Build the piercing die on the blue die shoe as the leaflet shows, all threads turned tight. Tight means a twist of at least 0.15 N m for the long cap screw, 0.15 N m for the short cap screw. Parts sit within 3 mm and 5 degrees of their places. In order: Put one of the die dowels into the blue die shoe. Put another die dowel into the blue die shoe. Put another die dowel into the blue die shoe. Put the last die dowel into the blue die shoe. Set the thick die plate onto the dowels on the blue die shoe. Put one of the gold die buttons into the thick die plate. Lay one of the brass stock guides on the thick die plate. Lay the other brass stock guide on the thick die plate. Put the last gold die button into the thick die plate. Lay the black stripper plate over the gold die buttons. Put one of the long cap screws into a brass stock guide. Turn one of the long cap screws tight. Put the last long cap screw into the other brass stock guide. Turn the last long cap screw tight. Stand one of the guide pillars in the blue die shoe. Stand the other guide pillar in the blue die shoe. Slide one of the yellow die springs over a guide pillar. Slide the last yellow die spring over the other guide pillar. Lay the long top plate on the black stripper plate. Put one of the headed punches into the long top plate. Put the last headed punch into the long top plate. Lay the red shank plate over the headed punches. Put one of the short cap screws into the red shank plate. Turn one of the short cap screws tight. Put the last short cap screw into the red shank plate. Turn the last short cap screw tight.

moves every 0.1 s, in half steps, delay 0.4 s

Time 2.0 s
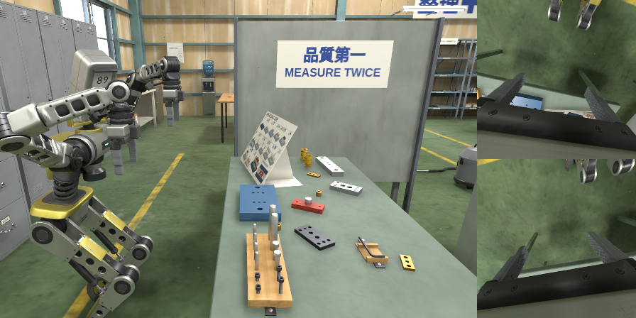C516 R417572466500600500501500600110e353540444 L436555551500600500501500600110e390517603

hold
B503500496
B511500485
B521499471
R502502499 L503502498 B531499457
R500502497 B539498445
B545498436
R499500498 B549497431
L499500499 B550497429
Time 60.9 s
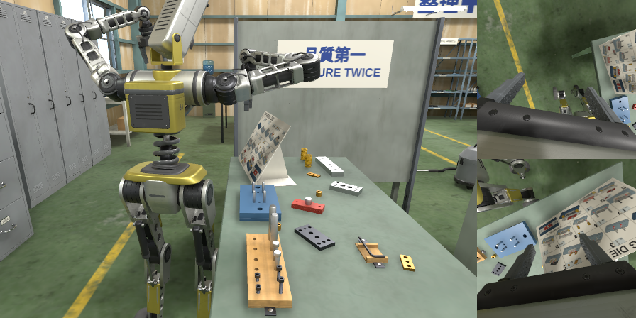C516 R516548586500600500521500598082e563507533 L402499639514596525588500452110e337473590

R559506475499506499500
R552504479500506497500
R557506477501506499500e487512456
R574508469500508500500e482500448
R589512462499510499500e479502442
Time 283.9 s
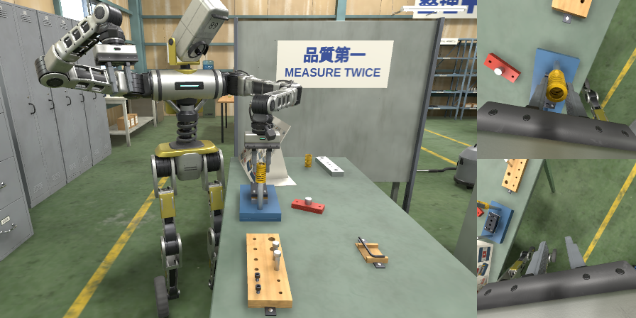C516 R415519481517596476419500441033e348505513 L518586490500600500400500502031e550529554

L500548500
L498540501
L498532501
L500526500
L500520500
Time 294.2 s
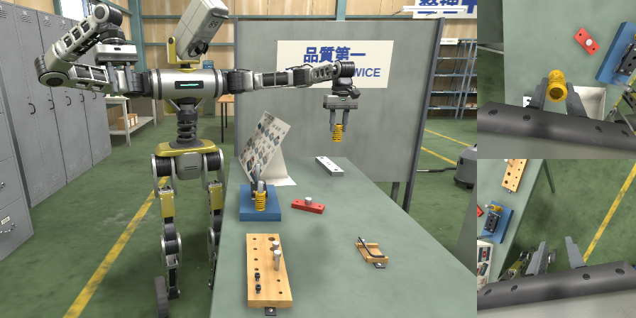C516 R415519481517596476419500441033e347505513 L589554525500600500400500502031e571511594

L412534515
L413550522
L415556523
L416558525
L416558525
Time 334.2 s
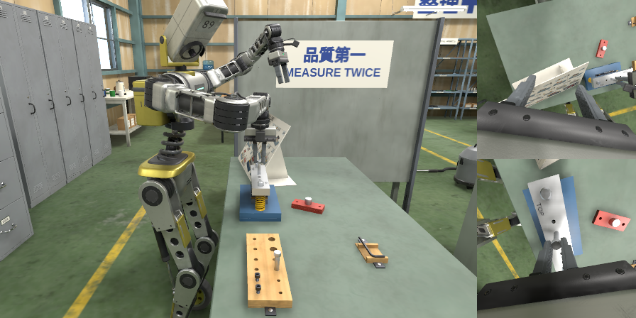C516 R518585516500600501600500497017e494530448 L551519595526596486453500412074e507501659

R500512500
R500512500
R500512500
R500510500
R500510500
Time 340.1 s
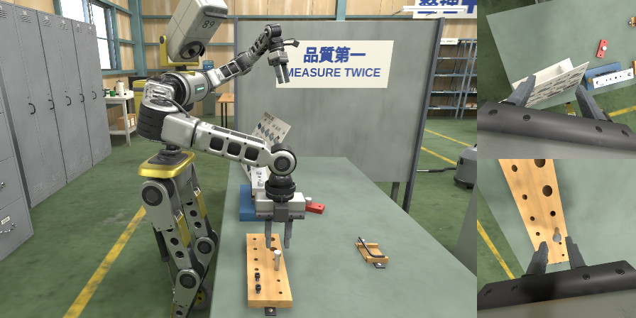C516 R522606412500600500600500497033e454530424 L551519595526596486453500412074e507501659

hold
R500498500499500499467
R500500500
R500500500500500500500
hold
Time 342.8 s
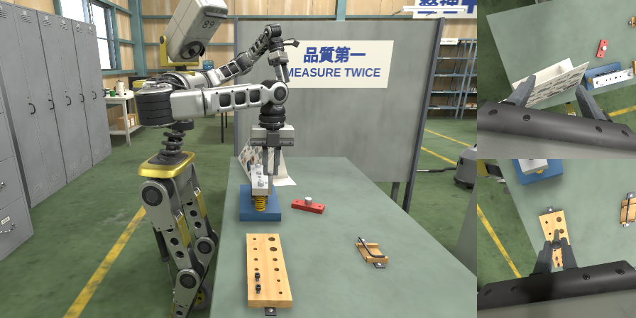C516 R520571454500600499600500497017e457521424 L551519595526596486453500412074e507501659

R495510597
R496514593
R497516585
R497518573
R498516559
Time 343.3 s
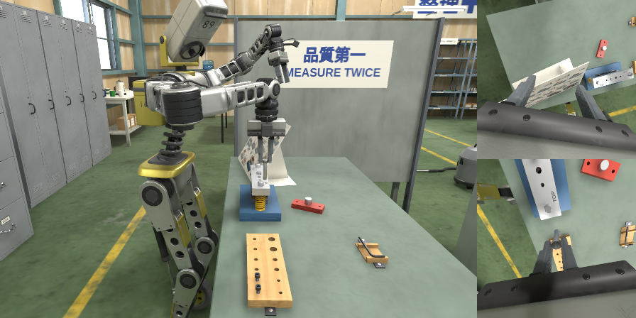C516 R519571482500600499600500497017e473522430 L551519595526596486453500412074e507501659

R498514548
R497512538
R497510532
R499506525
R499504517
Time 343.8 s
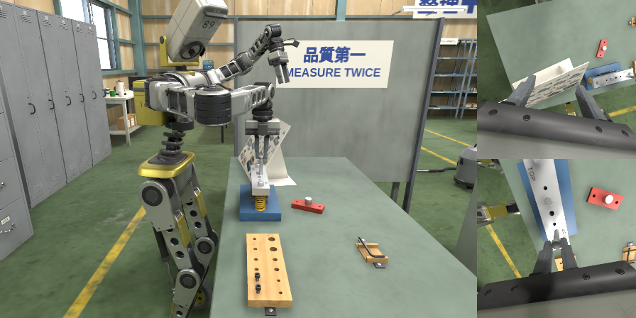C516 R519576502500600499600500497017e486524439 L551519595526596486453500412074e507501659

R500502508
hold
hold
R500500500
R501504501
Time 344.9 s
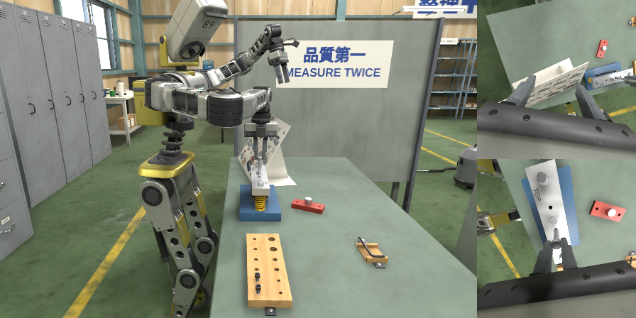C516 R518580510500600500600500497017e490526443 L551519595526596486453500412074e507501659

R500510500
R500510500
R500512500
R500512500
R500510500
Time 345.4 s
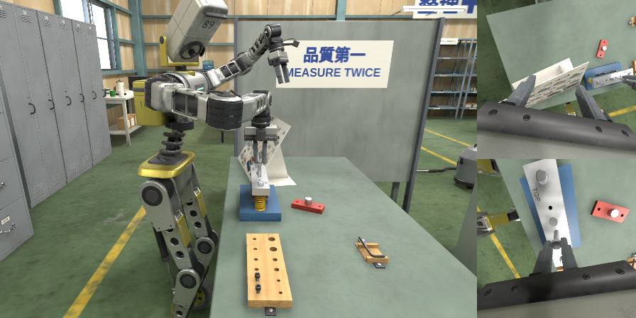C516 R518583510500600500600500497017e490528443 L551519595526596486453500412074e507501659

R501510499
R501510499
R501510501
R501512501e501500501
R500512500e500498500
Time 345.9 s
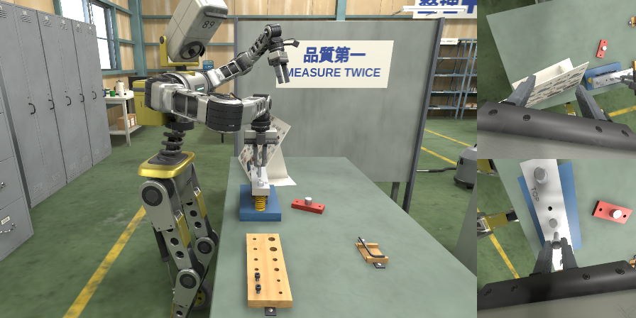C516 R518586510500600500600500497017e490530443 L551519595526596486453500412074e507501659

R500510500
R500510500
R500510500
R500512500
R500512500
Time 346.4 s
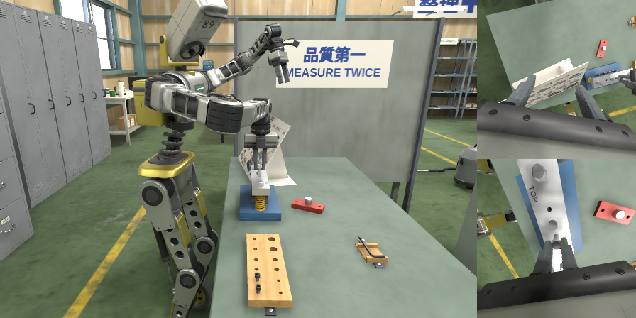C516 R518589510500600500600500497017e490530444 L551519595526596486453500412074e507501659

R501510501
R501510501
R500512500
R500512500
R500510500
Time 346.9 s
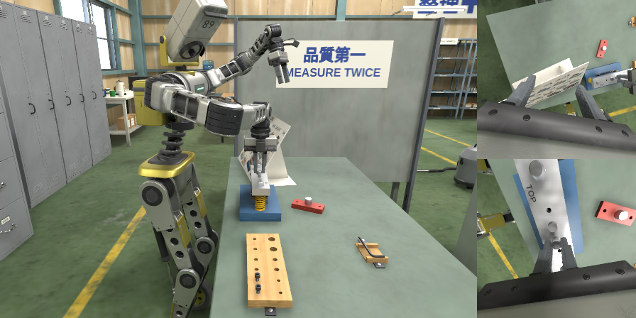C516 R518592510500600500600500497017e490532444 L551519595526596486453500412074e507501659

R500510500
hold
hold
R500502500500500500513
hold
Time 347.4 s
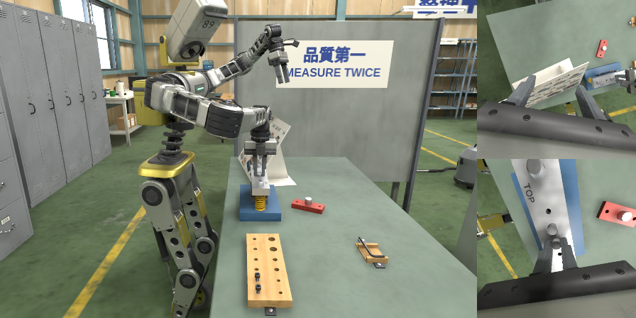C516 R518595510500600500600500497017e490533444 L551519595526596486453500412074e507501659

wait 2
R500498500
R500482500
R503466500500498500540
R523468498500488500500
R545476496500476500500
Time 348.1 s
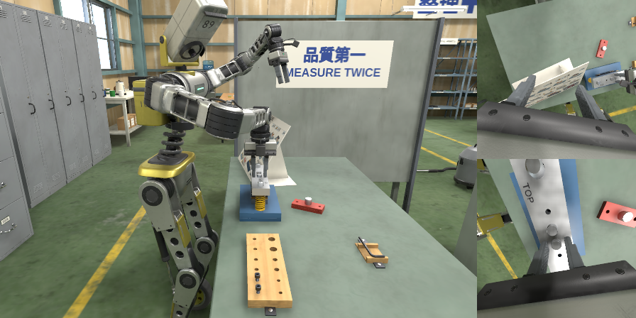C516 R518596510500600500600500497030e490533444 L551519595526596486453500412074e507501659

R558484495500468500500
R561488495500466500500
R563492494500466500500
R563494494500466500500
R563500494500464500500
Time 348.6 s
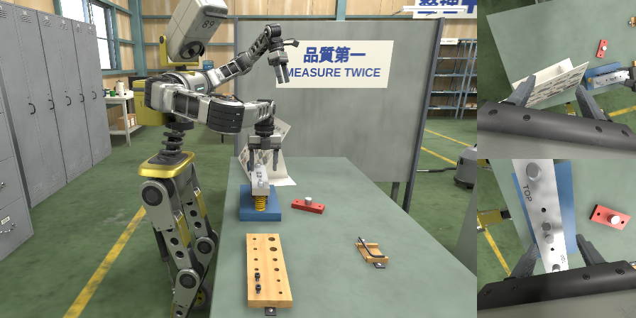C516 R527589509500600500599500513070e492530446 L551519595526596486453500412074e507501659

R563506494501464499500
R560516494501466499500
R555528495499466499500
R548540496499466499500
R541548497500466500500
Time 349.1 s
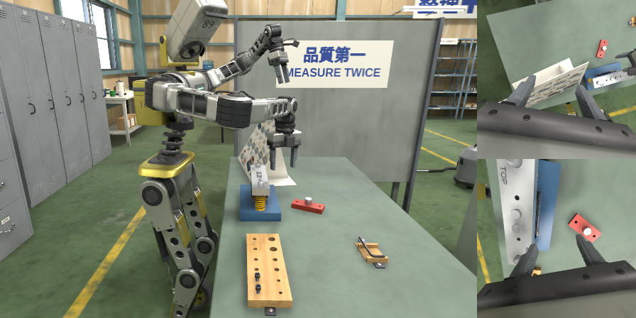C516 R542588507499600500591501542070e498529452 L551519595526596486453500412074e507501659

R535552497501464499500
R530556497500464497500
R524554497499468499500
R523550498500470500500
R520542498500474500500
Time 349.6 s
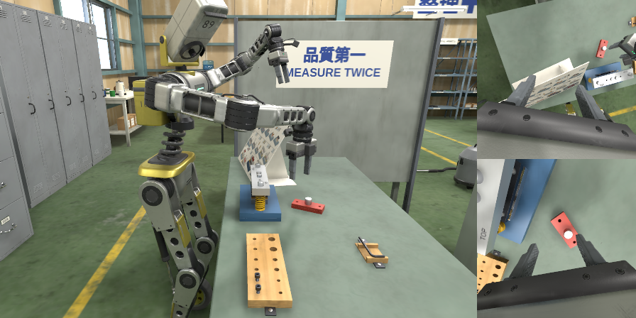C516 R556597506499600500572500569070e502533460 L551519595526596486453500412074e507501659

R514534498500480500500
R508518500
hold
R500500500
hold
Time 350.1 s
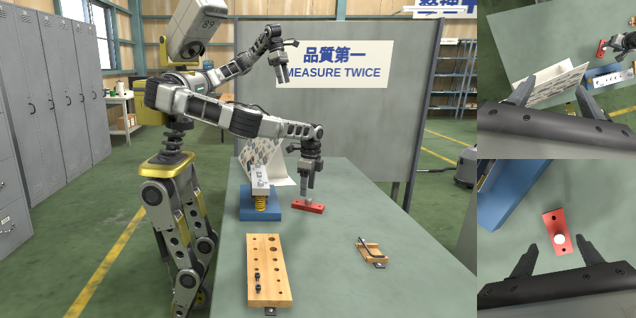C516 R562611505499600500550500587070e504539467 L551519595526596486453500412074e507501659

R500502500
R500514500499498499500
R503530500
R503536500
R501534501501500499500
R501532501
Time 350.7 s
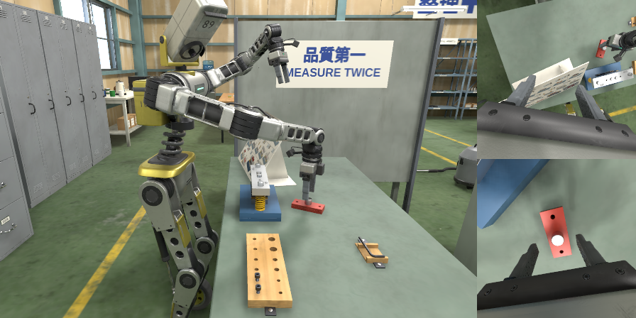C516 R563613505500600500548500588070e504540468 L551519595526596486453500412074e507501659

R501526499
R500522500
R500516500
R500508500
hold
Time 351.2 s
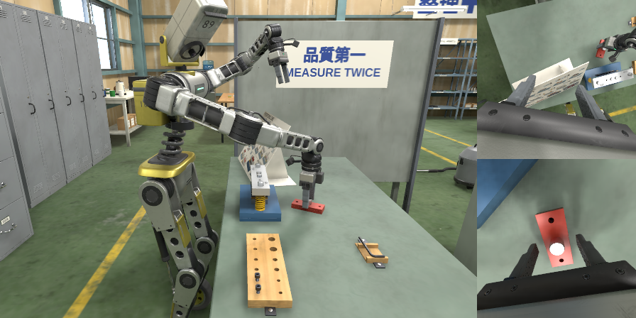C516 R563622506501600500547500588070e504545471 L551519595526596486453500412074e507501659

hold
R500500500500500500460
R500500500500500500460
R500500500500500500460
R500500500500500500490
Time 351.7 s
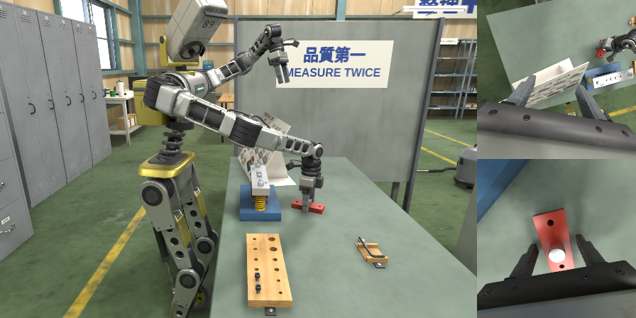C516 R563625505501600500547500588070e504546472 L551519595526596486453500412074e507501659

R500500500500500500490
R500496500500500500490
R500490500
R500482500
R501470501500502500500
R496454501500512500500
R487436501500522500500
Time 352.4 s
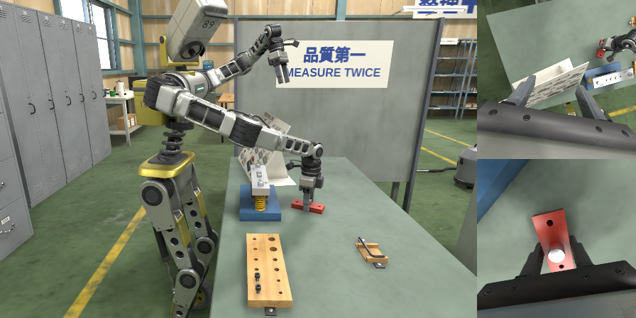C516 R563625505501600500547500588046e504546471 L551519595526596486453500412074e507501659

R480426505500530500500
R479424506500534500500
R477424505500534500500
R476424503500534500500
R472426505500534500500
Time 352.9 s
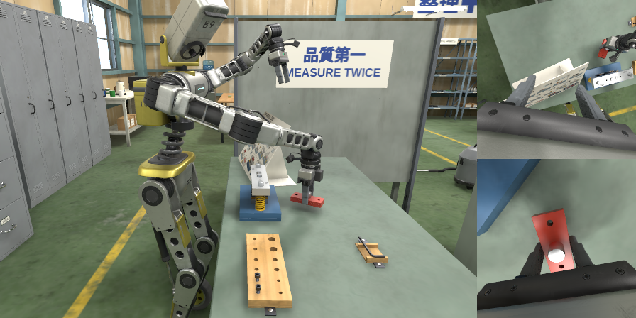C516 R561614506501600500557500582046e503540465 L551519595526596486453500412074e507501659

R467428506500534500500
R457436507500536500500
R447448511501536501500
R434466512501534501500
R429482511500534500500
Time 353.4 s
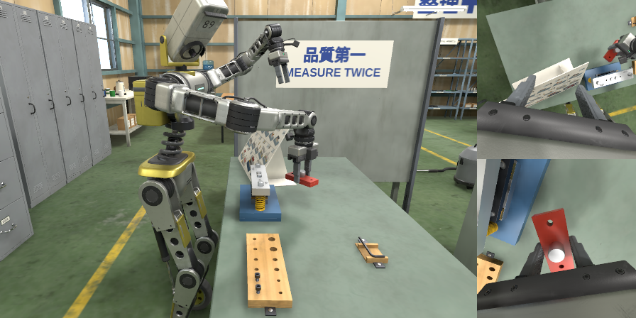C516 R554595507501600499581500559046e501531458 L551519595525596486453500412074e507501659

R427492513499534501500
R429500514500534503500e487498482
R434504512500532500500e485500481
R443506509500526500500e488508487
R456506508501522501500e491508490
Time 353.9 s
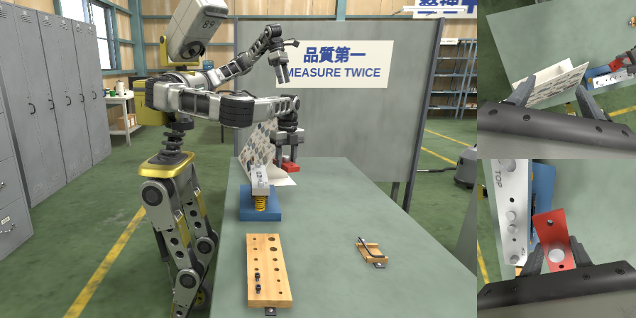C516 R538586510501600499596500529046e496528450 L551519595525596486453500412074e507501659

R466506507501518501500e493504493
R472506505500514500500e495502494
R477504505500510500500
hold
R497496500
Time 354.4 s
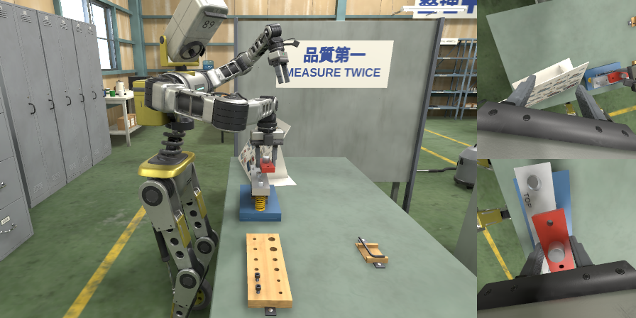C516 R522588513500600500600500502046e493530447 L551519595526596486453500412074e507501659

hold
hold
hold
R499500501
R499504501
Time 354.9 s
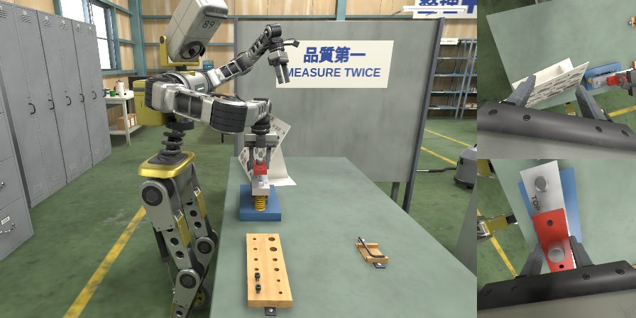C516 R519589513500600500600500498046e493530446 L551519595526596486453500412074e507501659

R497508500
R499508499499500499500
R500506500
R500506500
R500506500
R500506500
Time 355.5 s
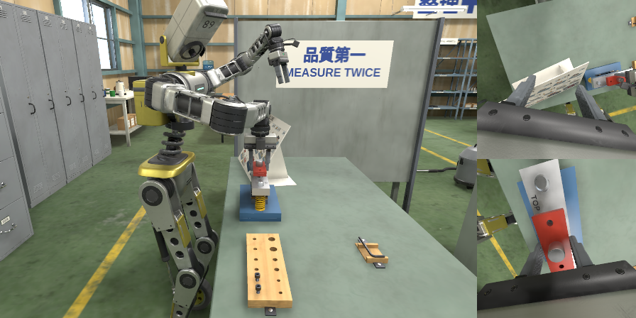C516 R518592513500600499600500498046e492532446 L551519595526596486453500412074e507501659

R500506500
R500506500
R500506500
R499502501
hold
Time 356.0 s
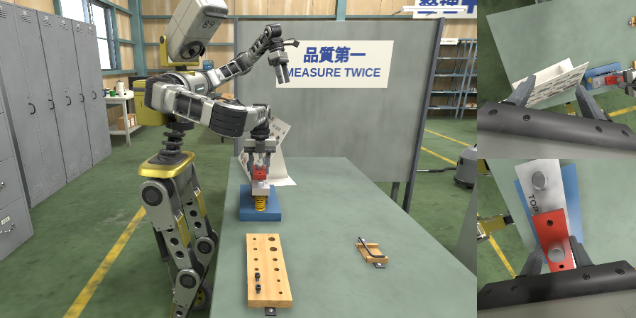C516 R518595513500600499600500498046e492533446 L551519595526596486453500412074e507501659

hold
R500496500
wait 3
R500500500500500500516
R500504500
R499506501
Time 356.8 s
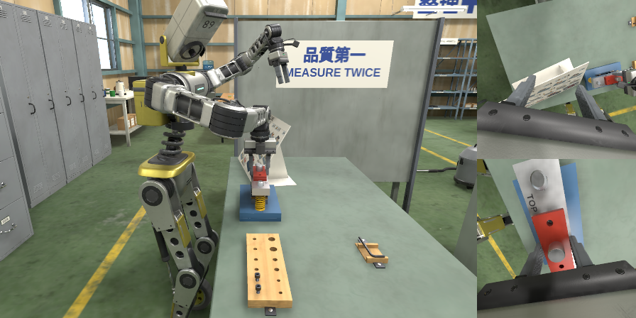C516 R518595513500600499600500498046e492533446 L551519595526596486453500412074e507501659

hold
R500496500
R499480499
R499460499
R500444500
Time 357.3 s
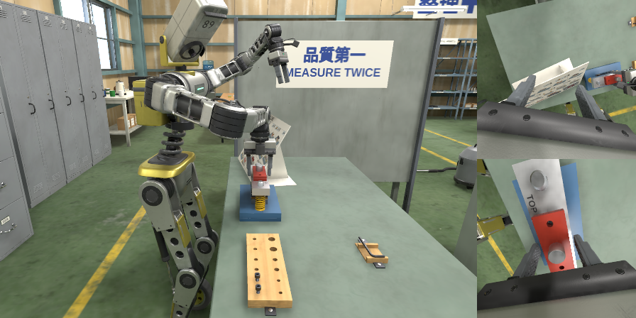C516 R518596513500600499600500498062e492534447 L551519595526596486453500412074e507501659

R502442493500500500465
R498464469
R495484445
R496490428
R493490416
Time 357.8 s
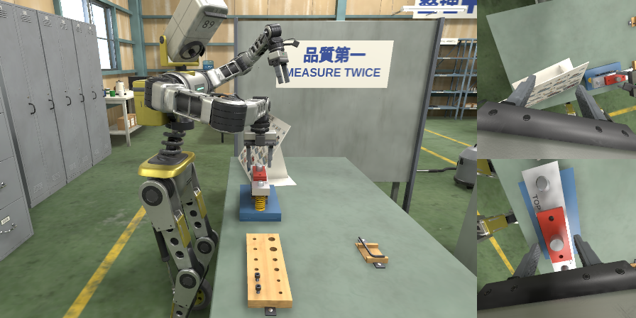C516 R518585513501600499600499498047e492529445 L551519595526596486453500412074e507501659

R492490406
R491490402
R493492401
R494496399
R493500398
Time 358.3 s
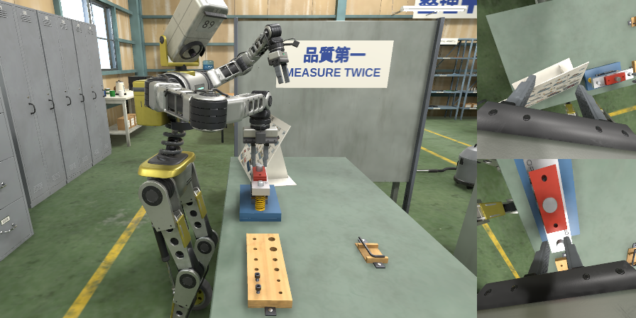C516 R517581492501600499600499498027e476526432 L551519595526596486453500412074e507501659

R493500398
R491500399
R491500399
R493502398500500503500
R493506398
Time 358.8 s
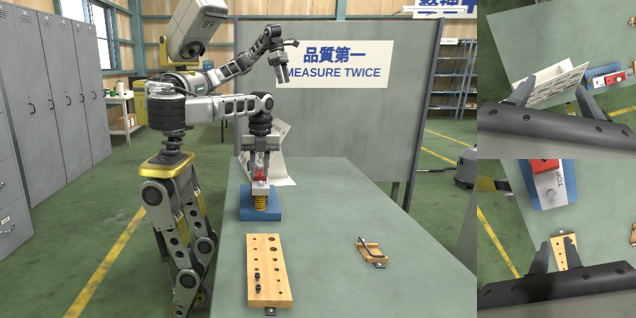C516 R514580461501600500600499498027e455524424 L551519595526596486453500412074e507501659

R493516401500500500500
R492530406
R494546413
R495560421
R494568429
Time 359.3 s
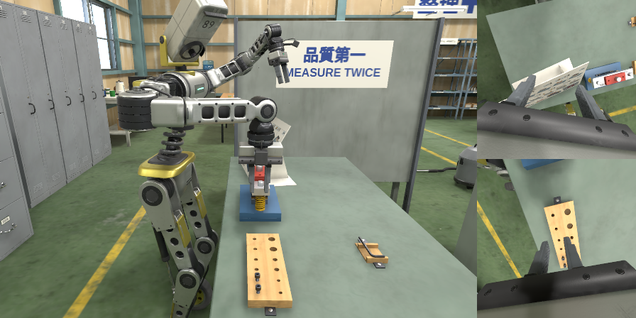C516 R512582436500600500600500498027e442524422 L551519595526596486453500412074e507501659

R494570437e510504499
R495564445
R498556450
R497550459
R499542466
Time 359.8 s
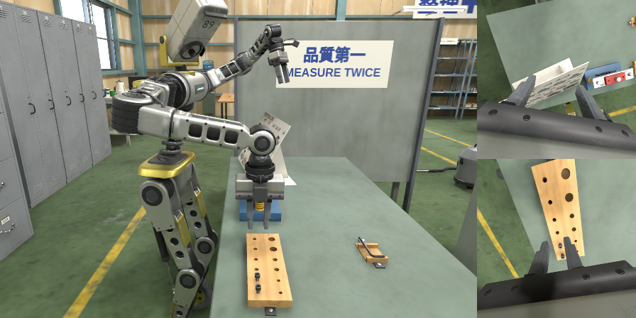C516 R510598415499600500600501498027e441525422 L551519595526596486453500412074e507501659

R497532473
R498522480
R499510490
hold
hold
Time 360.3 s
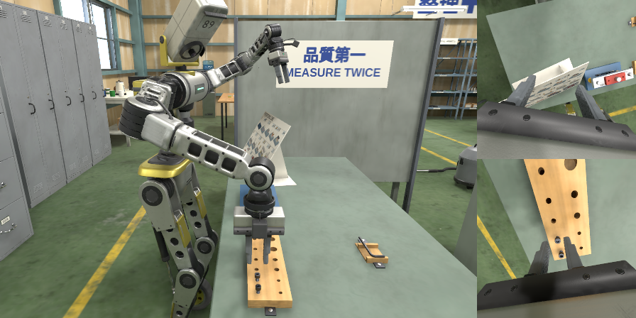C516 R509611404500600500600500498027e445528422 L551519595526596486453500412074e507501659

hold
R501514501
R501526501
R501526501
R500520500
R500510500
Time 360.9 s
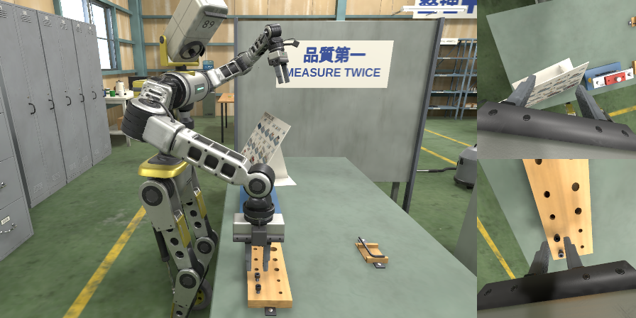C516 R509614403500600500600500498027e446529422 L551519595526596486453500412074e507501659

hold
hold
R500500500500500500473
hold
hold
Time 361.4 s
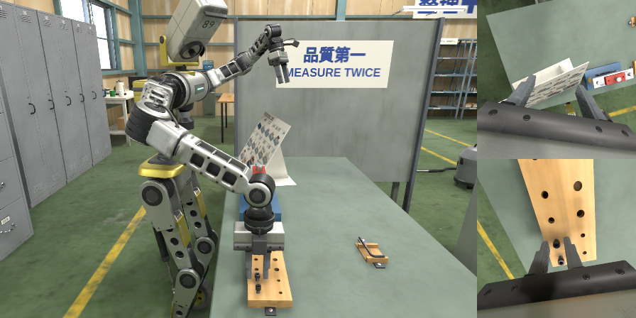C516 R509618403500600500600500498027e448531423 L551519595526596486453500412074e507501659

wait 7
R500492500
R500482500
R500470500
R500460500
R500450500
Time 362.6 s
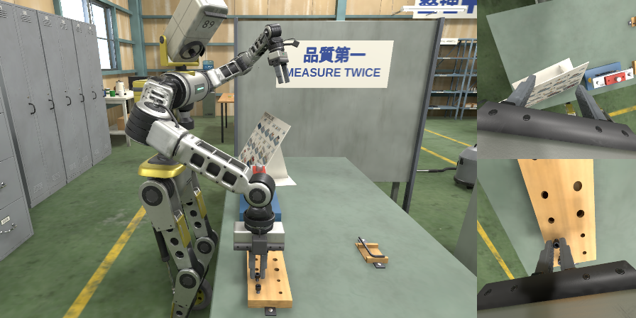C516 R509617403500600500600500498012e448531423 L551519595526596486453500412074e507501659

R500438500
R500424500
R501412501
R500404506
R499400514
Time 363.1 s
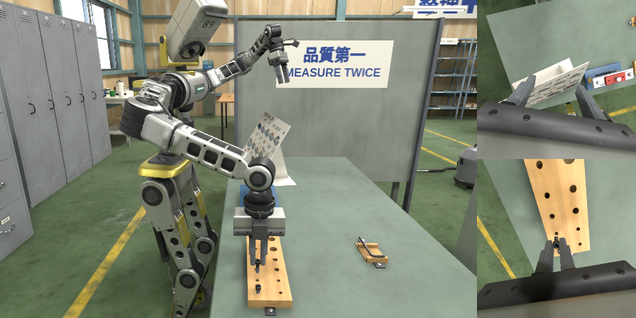C516 R509605403500600500600500498012e443527422 L551519595526596486453500412074e507501659

R503412541
R504434570
R506462589
R509486601
R509498606
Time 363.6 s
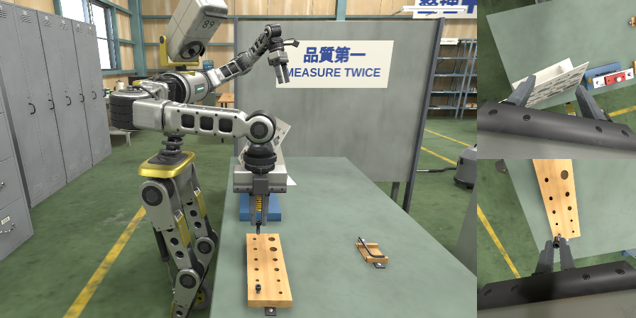C516 R510580408500600500600500498012e439523422 L551519595526596486453500412074e507501659

R507500608
R507500608501500499500e527496500
R507502608e537496501
R509500606e547498503
R509500606
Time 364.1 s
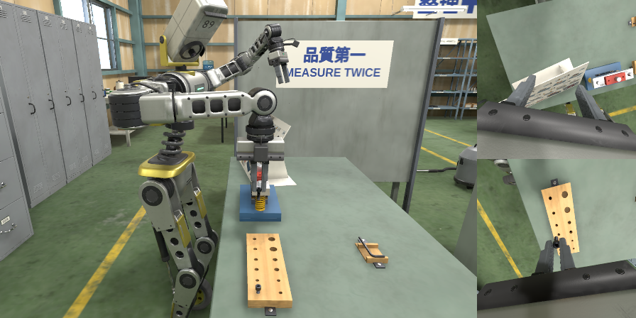C516 R512574435500600499600500498012e441522422 L551519595526596486453500412074e507501659

R507500608
R507500608
R507500608
R507500608
R509500606e586498540
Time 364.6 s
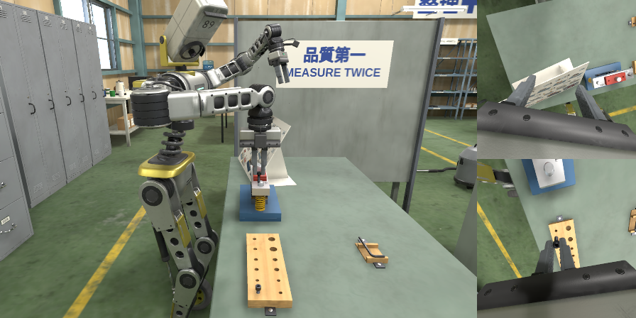C516 R514574464500600499600500498012e455522423 L551519595526596486453500412074e507501659

R507500605e586492546
R507500605
R507500602
R508500594
R507504584
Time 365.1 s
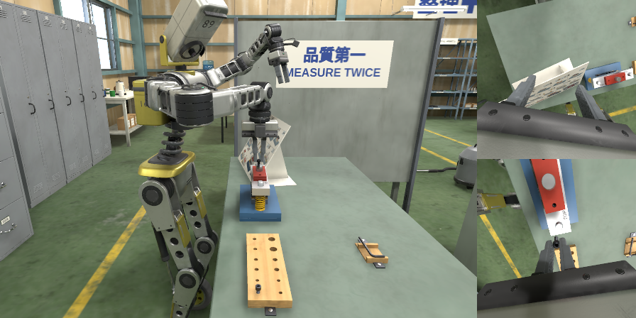C516 R516574494500600499600500498012e478522433 L551519595526596486453500412074e507501659

R506510568
R504516554
R501522537
R502526520
R501524507
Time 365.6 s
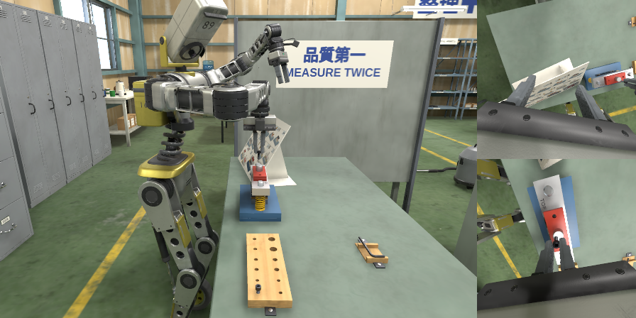C516 R518575518500600499600500498012e496523450 L551519595526596486453500412074e507501659

R500518503
R499510501
R500504500
hold
hold
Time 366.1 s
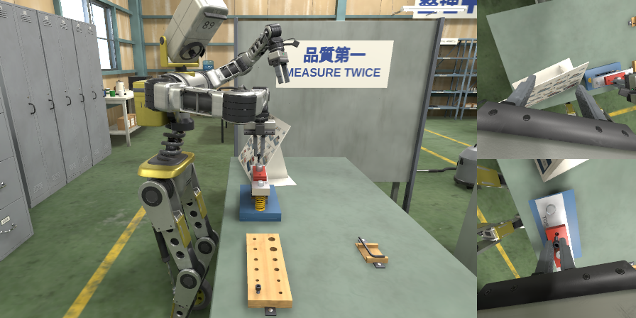C516 R519581524500600500600500498012e500526454 L551519595526596486453500412074e507501659

hold
R500504497
R500508497
R501510499
R501512499
R501512499
R500512500
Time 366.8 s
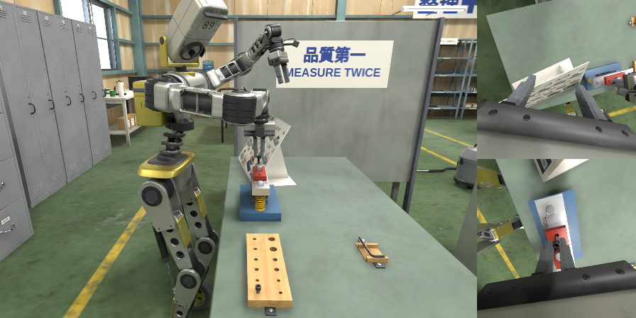C516 R519583524500600500600500498012e499527454 L551519595526596486453500412074e507501659

R500510500
R500510500
R500512500
R500512500
R500510500
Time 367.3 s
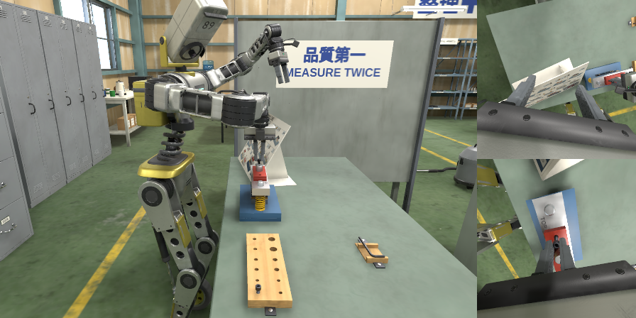C516 R519586523500600500600500498012e499529454 L551519595526596486453500412074e507501659

R500510500
R500510500
hold
hold
R500502500500512500500
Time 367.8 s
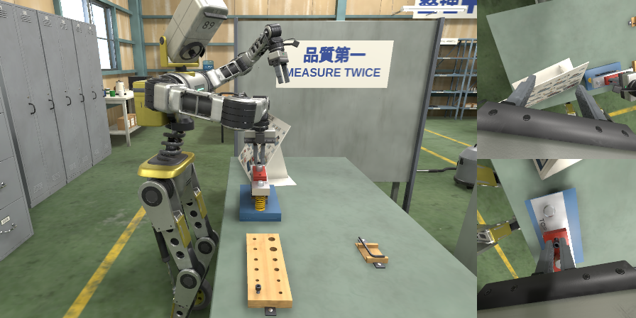C516 R519589523500600500600500498012e499530454 L551519595526596486453500412074e507501659

R500502500500528500500
R499502499500556500500
R500502500500584500500
R500502500501598501500
R501502499500600500500
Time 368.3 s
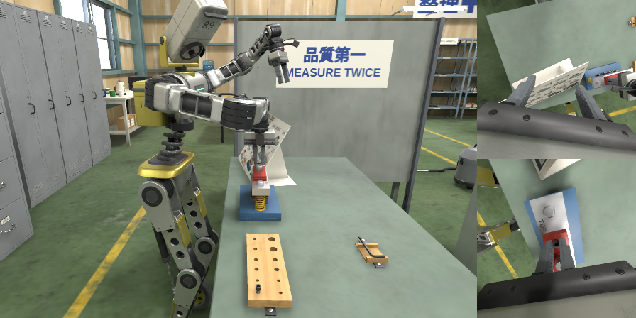C516 R519590524500600500600500491012e499531454 L551519595526596486453500412074e507501659

R501502499500600500500
R501502499500600500500e499504501
R501500499500600500500
R501500499500600500500
R501500499500600500500
